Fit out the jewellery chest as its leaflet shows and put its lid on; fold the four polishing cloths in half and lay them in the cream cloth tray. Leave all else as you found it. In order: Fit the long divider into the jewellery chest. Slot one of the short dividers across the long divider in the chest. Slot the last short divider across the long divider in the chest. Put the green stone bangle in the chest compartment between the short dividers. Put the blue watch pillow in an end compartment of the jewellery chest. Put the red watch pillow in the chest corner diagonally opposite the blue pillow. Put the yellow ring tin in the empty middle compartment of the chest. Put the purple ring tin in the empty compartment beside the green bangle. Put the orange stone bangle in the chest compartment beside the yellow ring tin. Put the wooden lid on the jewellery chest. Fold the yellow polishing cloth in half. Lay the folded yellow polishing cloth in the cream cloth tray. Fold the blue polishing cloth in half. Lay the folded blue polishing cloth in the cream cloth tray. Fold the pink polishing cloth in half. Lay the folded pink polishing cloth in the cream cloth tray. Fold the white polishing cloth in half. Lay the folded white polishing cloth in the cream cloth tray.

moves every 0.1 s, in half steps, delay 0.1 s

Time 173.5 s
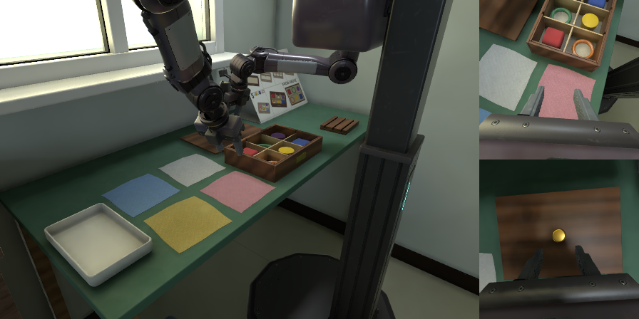C527 R492598530479596520568500574055e589546518 L495588440524585547590500455050e478485346

hold
hold
R497512506
R490526511500502500500
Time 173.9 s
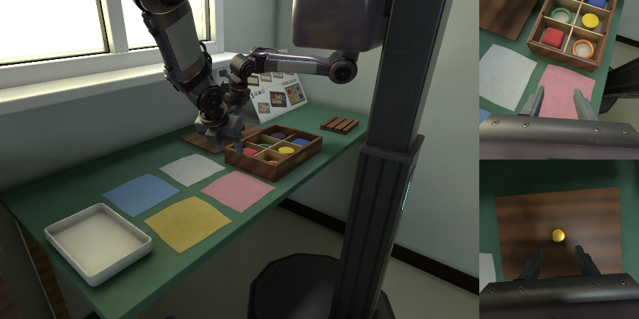C527 R492598531479596520568500573055e589546518 L495588440524585547590500456050e478485346

R488530514
R489530514
R490530513 L502498500
R490528513
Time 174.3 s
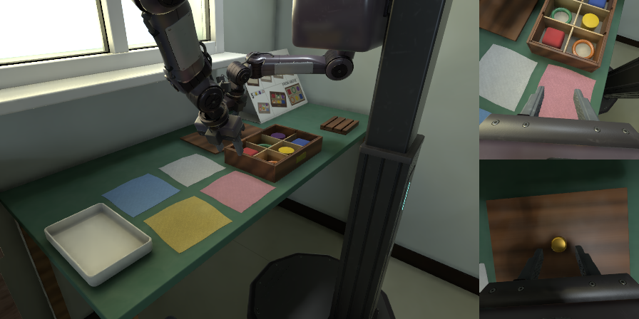C527 R489605534479596520569500573055e587544523 L495588440524585547590500456050e478485346

R490528513
R490526513
R495516507
hold
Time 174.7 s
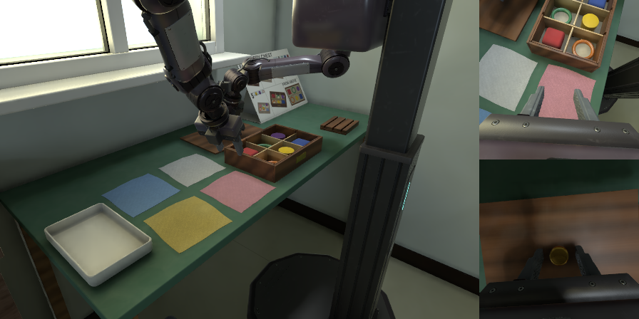C527 R486612536479596520569500573055e584542526 L495588440524585547590500456050e478485346

hold
hold
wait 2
R502500500500500500460
R502500500500500500460
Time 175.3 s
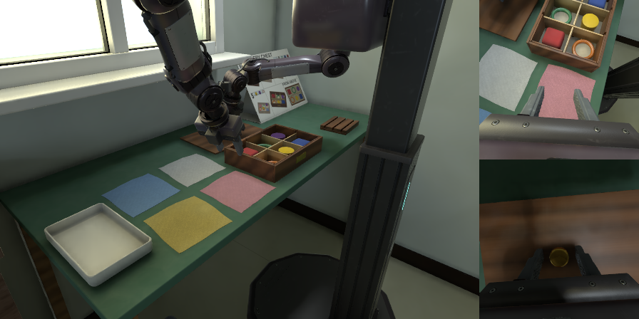C527 R486612536479596520568500573055e583542527 L495588440524585547590500456050e478485346

R502498500500500500460
hold
R502498500500500502460
R502500500500500502470
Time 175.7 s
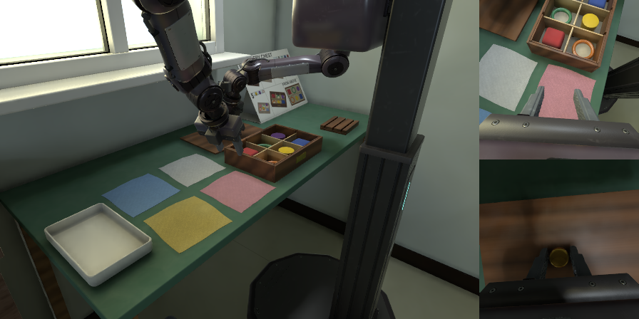C527 R486612536479596520568500573030e583542527 L495588440524585547590500456050e478485346

hold
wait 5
R502494498
R502488498
R502482500
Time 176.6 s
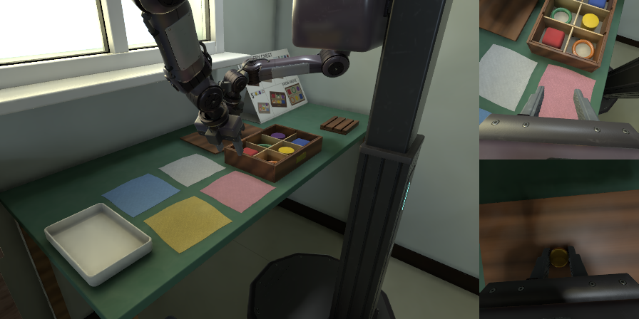C527 R486612536479596520568500573029e584542527 L495588440524585547590500456050e478485346

R502476502
R502460500
R500440498
R502434498
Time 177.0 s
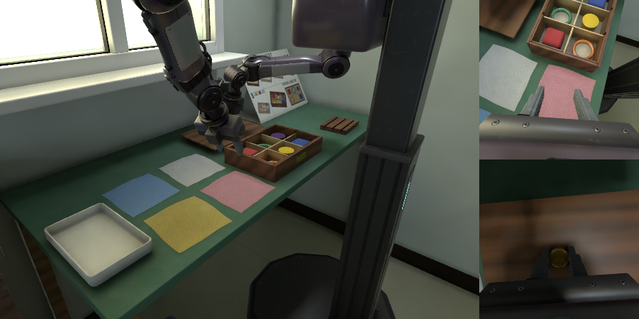C527 R486607536479596520568500573029e584543525 L495588440524585547590500456050e478485346

R505438497e485508469
R512450490e493510468
R522464479
R536480467
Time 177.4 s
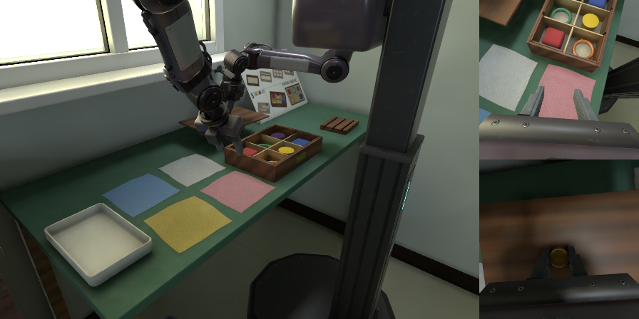C527 R487594535479596520568500573029e583546518 L495588440524585547590500456050e478485346

R543492461500498500500
R546498457
R546498457
R546496457
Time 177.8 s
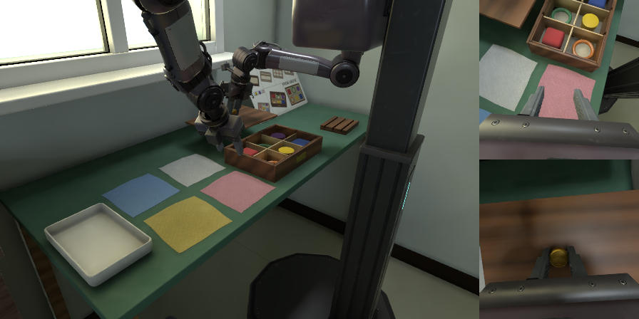C527 R495592527478596520568500573029e590548511 L495588440524585547590500456050e478485346

R546498457500498500500
R546498457
R546498457500498500500
R546498457
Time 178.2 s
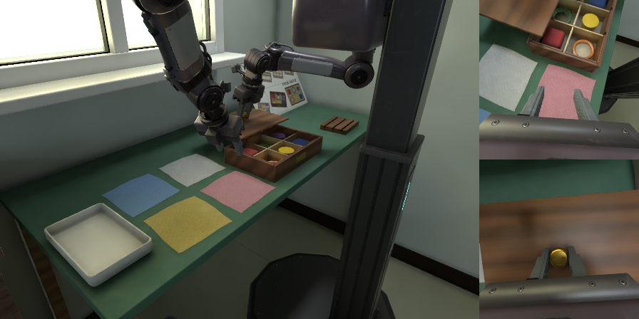C527 R505592517478596520567500574029e600548509 L495588440524585547590500456050e478485346

R546498457500498500500
R546496457
R546496455
R544498457500498500500
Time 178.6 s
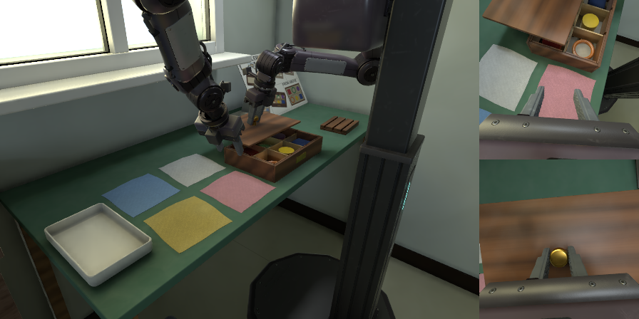C527 R514592508478596520566500575029e610546512 L495588440524585547590500456050e478485346

R546498457
R546498457e515484531
R544500457500498500500e506484536
R539510460e496482550
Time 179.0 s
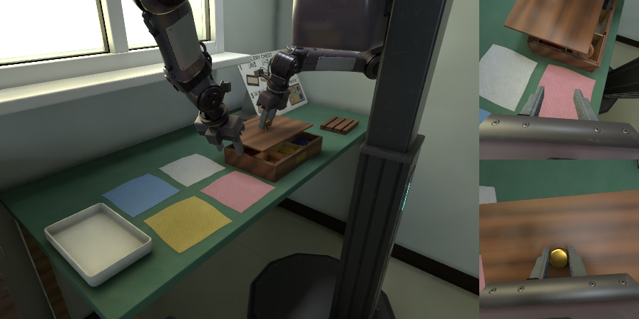C527 R524592498478596520566500575029e615542519 L495588440524585547590500456050e478485346

R535520469e485480556
R523514484e488486537
Re498496510
R504498499
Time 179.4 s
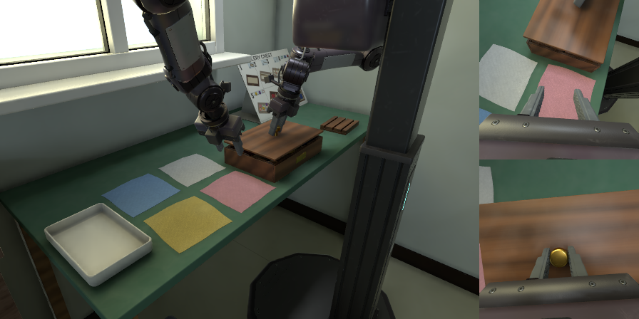C527 R531595492478596520565500576029e613537530 L495588440524585547590500456050e478485346

hold
hold
R502500500
R502502498
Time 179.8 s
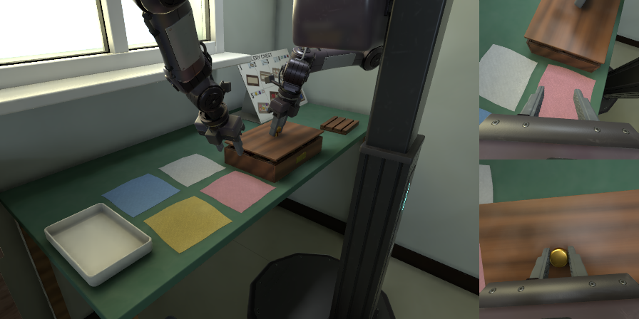C527 R531595491478596519565500576029e613537530 L495588440524585547590500456050e478485346

R502504498
R502504500
R502504500
R502504500
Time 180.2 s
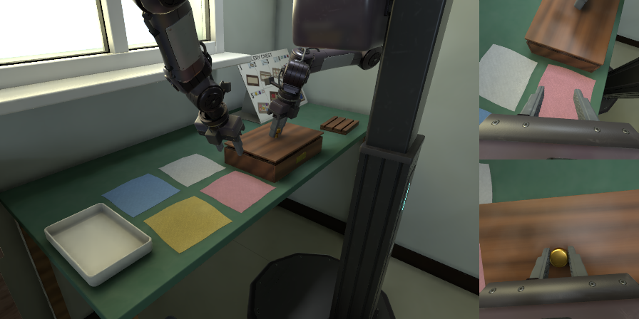C527 R531597491478596519565500576029e611537532 L495588440524585547590500456050e478485346

R504504501
R504504499
R502504498
R502504498
